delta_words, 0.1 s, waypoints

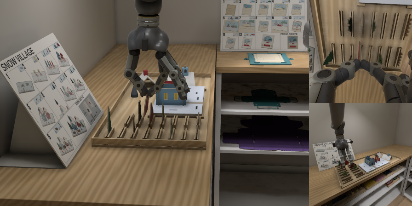R -28 390 1341, -4 100 0, 99 4 -13, 0, tips 0 -11 175, 30 104 172, 0 8 178, -30 101 174. Base. Camera 531, -1 31 95, 100 2 0

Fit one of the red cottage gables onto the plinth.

R right 6 up 23 away 45 tipaway 0t500527485i500496502m500458472r500495501 B501500500
